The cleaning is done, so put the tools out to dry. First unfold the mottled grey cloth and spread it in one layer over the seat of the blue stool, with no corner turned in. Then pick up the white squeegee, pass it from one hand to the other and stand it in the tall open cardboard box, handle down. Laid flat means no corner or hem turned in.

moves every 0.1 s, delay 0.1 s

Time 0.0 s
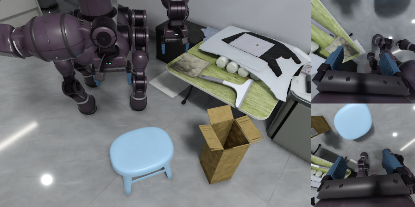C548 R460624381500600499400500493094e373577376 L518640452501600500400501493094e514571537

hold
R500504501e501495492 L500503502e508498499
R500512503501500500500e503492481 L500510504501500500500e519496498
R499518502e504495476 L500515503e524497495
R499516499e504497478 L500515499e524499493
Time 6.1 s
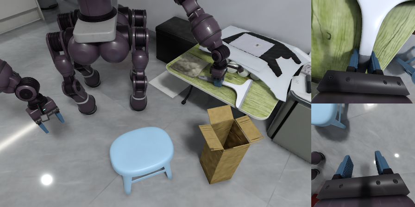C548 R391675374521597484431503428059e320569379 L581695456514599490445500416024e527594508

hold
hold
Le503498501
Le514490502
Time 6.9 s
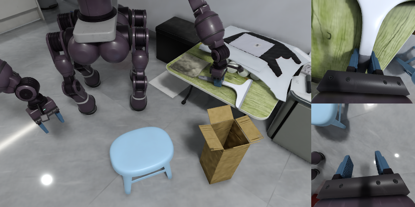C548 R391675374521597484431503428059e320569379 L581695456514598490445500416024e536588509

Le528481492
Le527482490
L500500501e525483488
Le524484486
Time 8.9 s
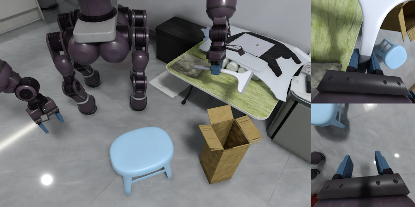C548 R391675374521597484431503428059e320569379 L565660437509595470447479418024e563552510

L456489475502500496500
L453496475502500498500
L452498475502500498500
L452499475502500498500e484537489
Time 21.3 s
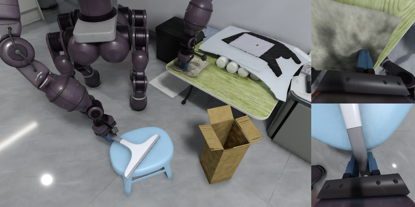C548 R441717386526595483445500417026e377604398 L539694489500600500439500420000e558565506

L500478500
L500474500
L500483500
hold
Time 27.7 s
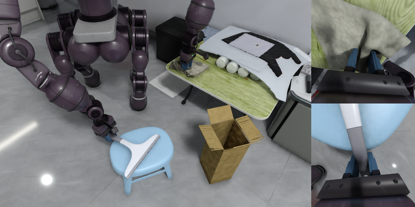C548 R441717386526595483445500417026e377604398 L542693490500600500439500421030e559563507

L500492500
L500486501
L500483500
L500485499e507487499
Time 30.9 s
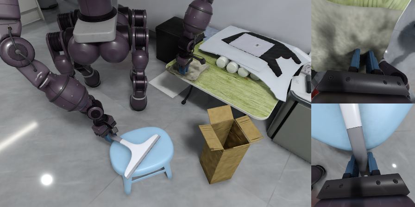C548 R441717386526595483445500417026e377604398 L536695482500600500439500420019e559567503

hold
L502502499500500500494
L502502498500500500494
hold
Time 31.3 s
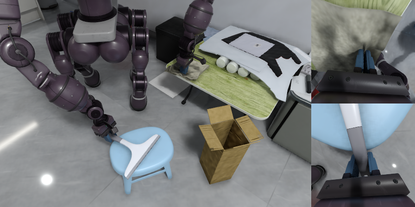C548 R441717386526595483445500417026e377604398 L537695482500600500439500420004e559567503

L502502498
hold
L502502498500500500490
L501500499
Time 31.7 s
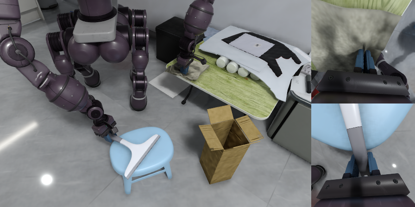C548 R441717386526595483445500417026e377604398 L537695481500600500439500420004e560567502

L501497499
L501494500
L501490501
L502488503
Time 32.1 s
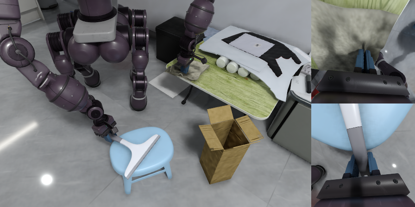C548 R441717386526595483445500417026e377604398 L537692481500600500440500420004e561565503

L503488503
L503490503e506490499
L501494503
L501498501
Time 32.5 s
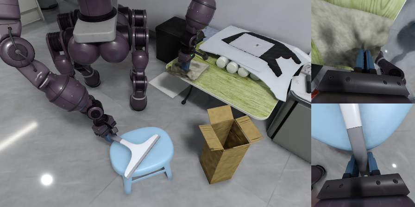C548 R441717386526595483445500417026e377604398 L538688483500600500439500420004e563561503

hold
L500500500
hold
Le496500507
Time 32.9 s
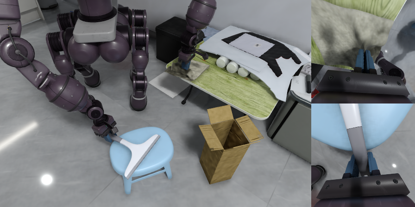C548 R441717386526595483445500417026e377604398 L539688483500600500439500420004e563561503

Le490501516
L500500500e487502519
Le485503520
Le483504521
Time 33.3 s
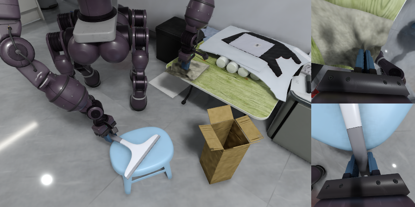C548 R441717386526595483445500417026e378604398 L538688483500600500439500420004e558561510

L500500500499500499500e482504521
L500500499e481505520
Le479506520
Le477505521
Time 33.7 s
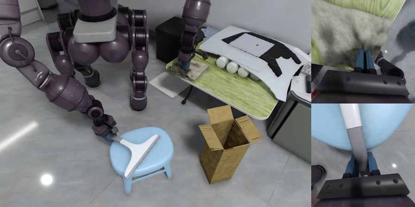C548 R441717386526595483445500417026e377604398 L538688483500600500439500420004e552563517

L501500500e475507520
Le473508519
L500501499e471509518
Le471511515
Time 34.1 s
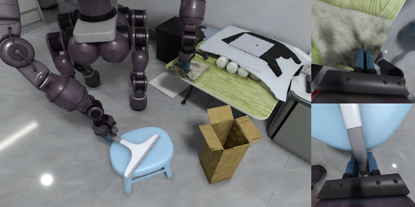C548 R441717386526595483445500417026e377604398 L539688483500600500439500420004e539566527

Le470511514
L500500499e467512513
L500500499e465512512
Le465513509
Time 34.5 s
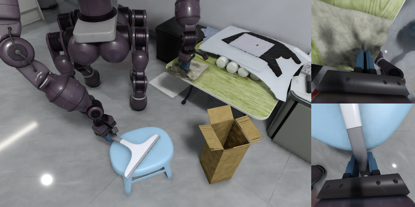C548 R441717386526595483445500417026e377604398 L539688483500600500440500420004e525571533

Le463514507
L501500499e463515504
L501500499500500499500e463516501
R500496499 L501495499499501499500e471509502
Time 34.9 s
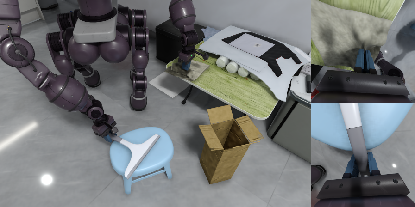C548 R441717386526595483445500417026e377604398 L539688483500600500440500420004e510578535

R501488498499498498500 L501486500499501500500e487497506
R503481495498497496500 L504473501498501501500e501483512
R503477495498495494500 L506459500497502502500e508472517
R503475493498494492500e471496493 L507452501497502503500e511466519
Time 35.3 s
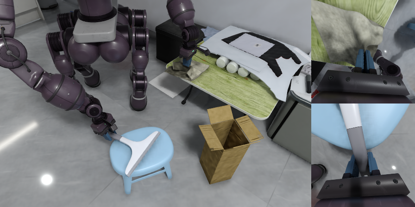C548 R442710385532593482449501414026e371601393 L540676483499600497438497422004e507572540

R500476491498493490500e465500501 L507453500497502503500e512465517
R499477489498492489500e467498499 L507455499497502503500e512466514
R499474487499491488500e469493494 L509452496496503504500e514465512
R499471487499489487500e470490492 L511449493496503504500
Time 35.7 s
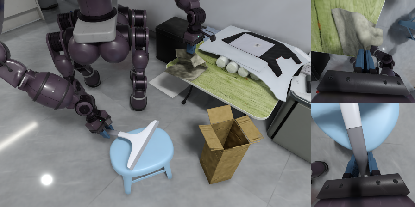C548 R442699380547587485460506409026e357600392 L544656482494600493436491424004e512557546

R497469485498489486500 L514448489496504504500
R494469485498489486500 L516449484496505504500
R488469484499489486500 L518451479496505504500
R480469484499489486500 L519453475497505503500
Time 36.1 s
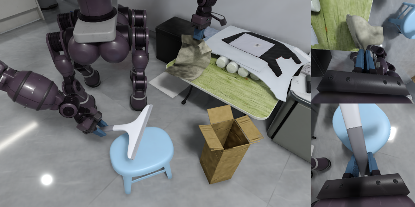C548 R439686374566575492478509403026e346591384 L550633476488599488431483429004e523541548

R472471483498489486500 L518456471497506503500
R465473483498490487500e473469483 L515458467497507504500e529484488
R461474483499490487500e476467482 L506463462497508503500
R459474482499491488500e478468485 L496468457497509503500
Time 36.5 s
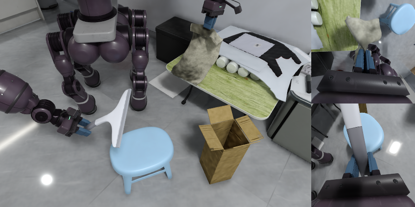C548 R427675367578562500493509401026e337582379 L556617464483598486426478436004e532535544

R459474483499491488500e480471490 L486476454498509502500
R459474484498491488500e483473491 L478484453499509501500
R459475484498490488500e487475491 L471493454499509501500
R459476483498491488500e488479494 L467498455499509501500
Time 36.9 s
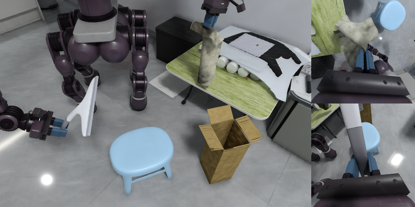C548 R407662360588546512511506401026e326566373 L547608442478597486418475448004e550538531

R461475484498491489500e488483498 L465499456500508500500
R464478486499492490500 L465500456500508500500
R473483489499494492500 L469501454500509499500
R482489493499496495500 L473502454501509497500
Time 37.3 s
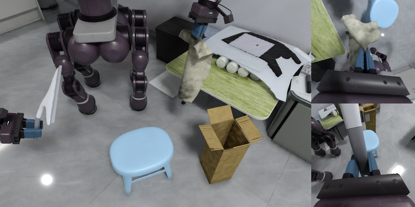C548 R392653354592533522523501403026e322560372 L532608422478597489412475459004e564548510

R491494496500498497500 L479502455502507496500
R497499499500499499500 L485503456502506495500
L490504456502506493500
R501500500 L494505457503506492500
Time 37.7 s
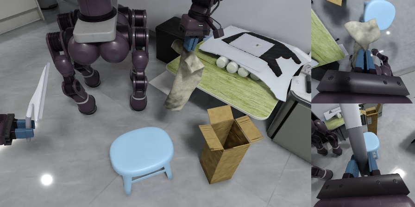C548 R389651353592531523525500403026e321560372 L525609403485599494407484467004e574554481

L496504459503506492500
L498504461502505492500e500511447
L499504467502504493500e496515459
L499503474502504494500e495512468
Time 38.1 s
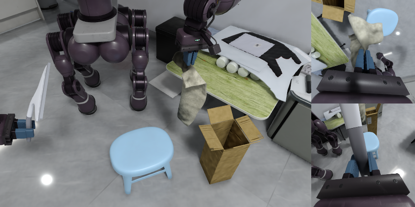C548 R390651353592531523525500403026e321560372 L523611386497600499404496473004e575558457

L499501484e497505480
L499500494
hold
hold
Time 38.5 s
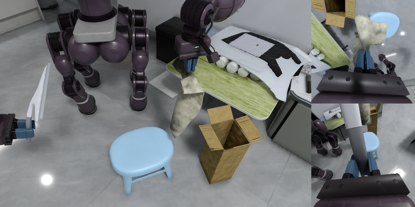C548 R390651353592531523525500403026e321560372 L523611382500600500403500475004e574559452

L500500500500500499500
L500500500
hold
hold
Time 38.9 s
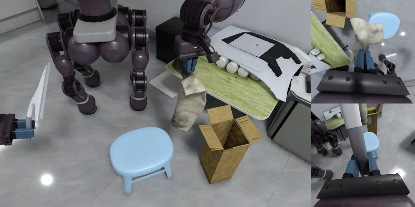C548 R390651353592531523525500403026e321560372 L523611382500600500403500475004e574559452

hold
hold
hold
hold
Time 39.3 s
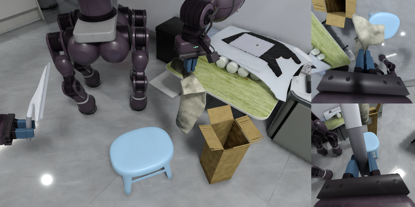C548 R390651353592531523525500403026e321560372 L523611382500600500403500475004e574559452

hold
hold
hold
hold
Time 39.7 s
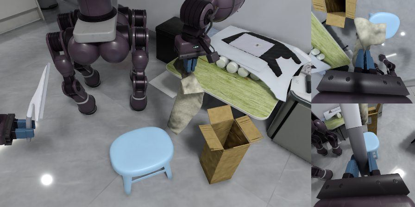C548 R390651353592531523525500403026e321560372 L523611382500600500403500475004e574559452

hold
hold
hold
hold
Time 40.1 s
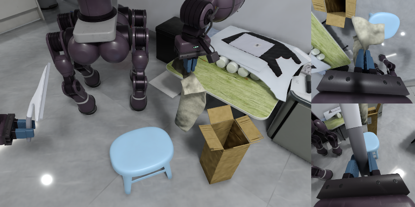C548 R390651353592531523525500403026e321560372 L523611382500600500403500475004e574559452

hold
hold
hold
hold
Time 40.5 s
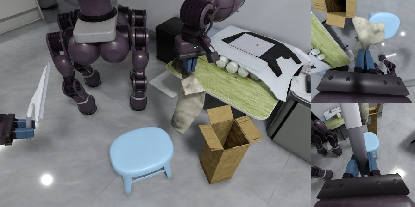C548 R390651353592531523525500403026e321560372 L523611382500600500403500475004e574559452

hold
hold
hold
hold
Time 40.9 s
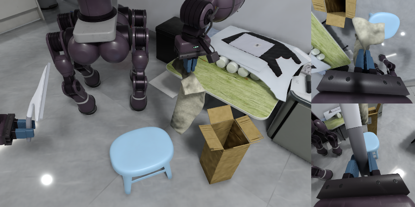C548 R390651353592531523525500403026e321560372 L523611382500600500403500475004e574559452

hold
hold
hold
hold
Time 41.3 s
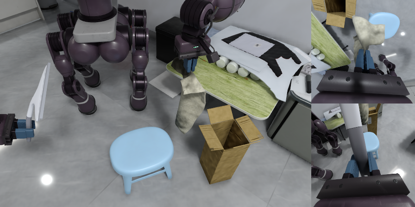C548 R390651353592531523525500403026e321560372 L523611382500600500403500475004e574559452

hold
hold
hold
hold
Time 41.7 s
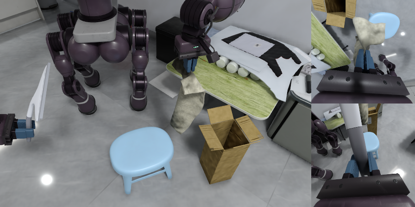C548 R390651353592531523525500403026e321560372 L523611382500600500403500475004e574559452

hold
hold
hold
hold
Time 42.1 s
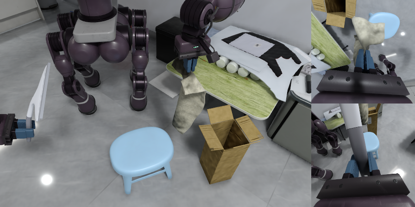C548 R390651353592531523525500403026e321560372 L523611382500600500403500475004e574559452

hold
hold
hold
hold
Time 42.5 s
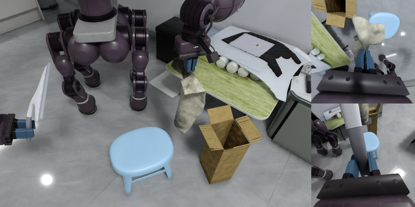C548 R390651353592531523525500403026e321560372 L523611382500600500403500475004e574559452

hold
hold
L499510500
L498522500
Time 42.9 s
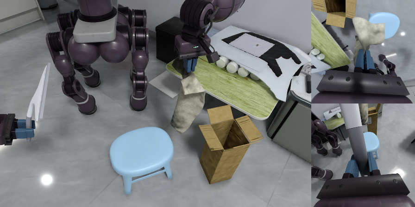C548 R390651353592531523525500403026e321560372 L523613382500600500403500475004e574560452

L497535500
L496544499
L494550499
L491552499
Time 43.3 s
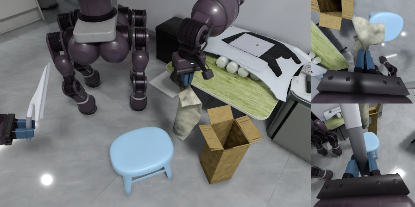C548 R390651353592531523525500403026e321560372 L521631381500600500403500475004e569570453

L484548497
L477543495
L470537494
L466532493
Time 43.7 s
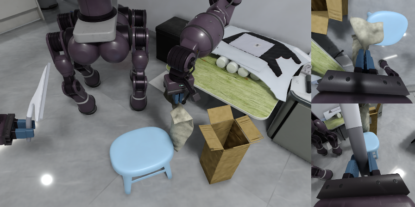C548 R390651353592531523525500403026e321560372 L512650379500600500403500475004e559585450

L464530493500501500500
L463529492
L462529492
L462528492
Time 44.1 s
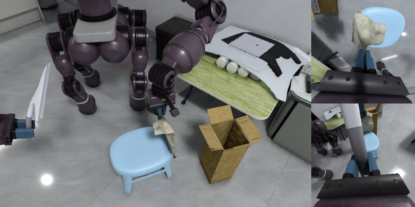C548 R390651353592531523525500403026e321560372 L496664376500600501403500476004e546597444

L462527492499500500500
L462526491
L463525491
L464523491e469513484
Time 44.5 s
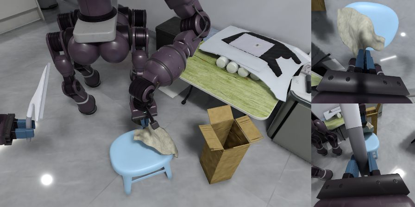C548 R390651353592531523525500403026e321560372 L482674373500600500403500476004e535604440

L464522491e468511483
L463522491e466511484
L463522491e464510485
L464522491e464508484
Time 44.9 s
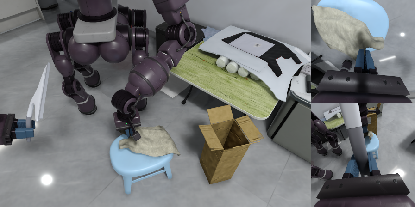C548 R390651353592531523525500403026e321560372 L466684369500600500403500476004e520609433

L466521491
L470522492
L477520493
L483517495
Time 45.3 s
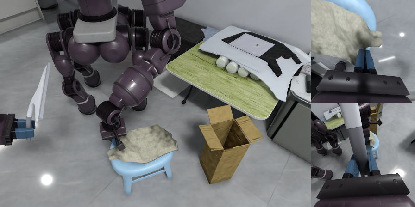C548 R390651353592531523525500403026e321560372 L451695365500600500403500476004e502612425

L487516496
L488517497
L488518497
L489518496
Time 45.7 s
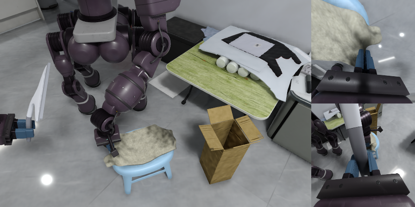C548 R390651353592531523525500403026e321560372 L445703363500600500403500476004e492611421

L491516497
L492513497
L496508499
hold
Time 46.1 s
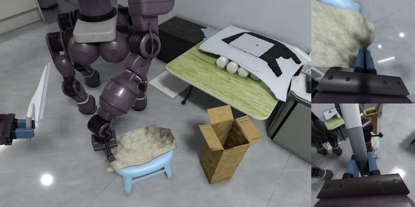C548 R390651353592531523525500403026e321560372 L442708362500600500403500476004e484610418

hold
L500500500
hold
hold
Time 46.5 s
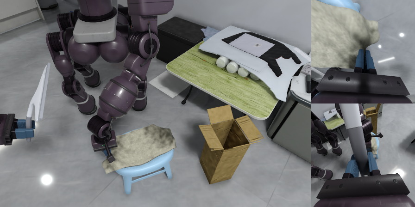C548 R390651353592531523525500403026e321560372 L442708362500600500403500476004e484610418

hold
hold
hold
L500500500500500500511
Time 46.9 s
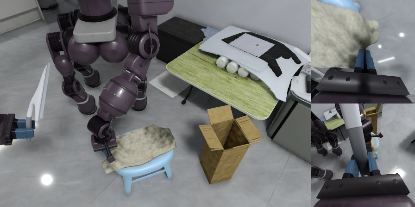C548 R390651353592531523525500403026e321560372 L442708362500600500403500476004e484610418

hold
hold
hold
L500500500500500500516
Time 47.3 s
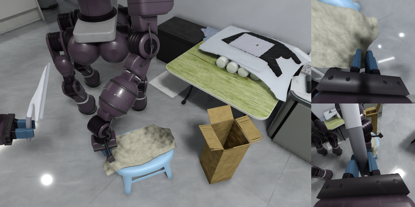C548 R390651353592531523525500403026e321560372 L442708362500600500403500475015e484610418

hold
L500500500500500500504
L501493500
L501484500500500500505
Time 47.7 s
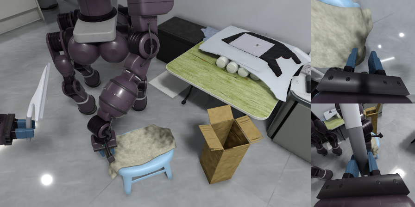C548 R390651353592531523525500403026e321560372 L442707362500600500403500475032e485610419

L504471501
L506460502500500501504e535502512
L513455503499499504500e543501515
L520455503498499506503
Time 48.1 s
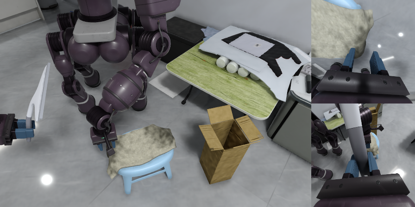C548 R390651353592531523525500403026e321560372 L444694363499600499403498475041e495612422

L529459504497498509500
L534462505496498512500
L537465506496498513500
L537465505495497514505
